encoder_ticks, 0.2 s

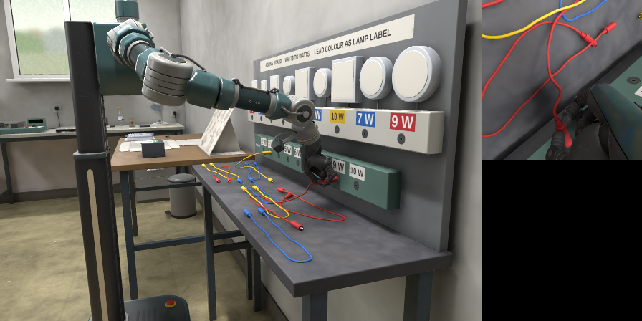R joints 31 66 -44 81 81 -47 -113, 567 -440 855, 64 -38 -67, -7 84 -54, 0, tips 23 37 105, 19 58 108, 7 45 62, -10 43 56, -22 42 51. Torso joints 751. Base. Camera 124 -1269 1085, 22 96 -18, 97 -23 -3
2403,2799,1543,2975,2968,1510,764,0,23,37,105,19,58,108,7,45,62,-10,43,56,-22,42,51,751,0,0,2048

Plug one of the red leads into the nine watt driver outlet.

2410,2798,1548,2973,2968,1511,763,0,21,59,90,23,35,91,7,45,62,-10,44,56,-22,42,51,752,0,0,2048
